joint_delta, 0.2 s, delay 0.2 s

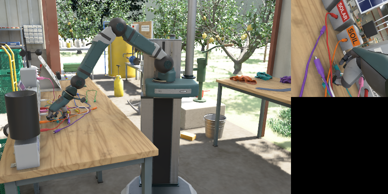R joints 70 47 100 -8 -26, 270 -579 7, -21 -18 -96, 64 -76 0, 11, tips 17 28 106, 17 66 108, 7 44 74. Torso joints 657. Base. Camera 1569 -142 482, -97 2 -25, 2 100 1

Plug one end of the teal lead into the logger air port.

R505514493494500501t500500500i500500500m500500500
